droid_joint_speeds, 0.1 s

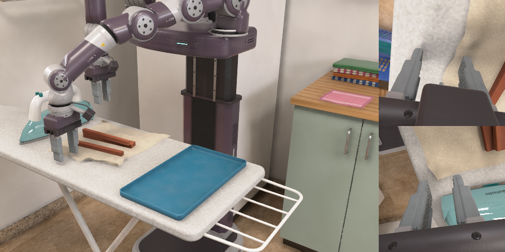R joints -11 26 44 109 -1 1 104, 328 -139 982, 0 0 -100, 100 -4 0, 30. L joints -24 96 -4 33 0 55 -60, 574 -37 904, 0 -1 -100, -99 -11 0, 50. Torso joints 888. Base. Camera 1226 852 1425, -76 -53 -38, -58 82 1

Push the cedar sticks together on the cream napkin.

[0.00, -0.01, 0.00, 0.01, 0.01, -0.01, -0.01, 0.68, -0.06, -0.96, 0.49, 1.01, 0.00, -0.53, 0.06, 0.68, -0.001, 0.000, 0.000, 0.00]
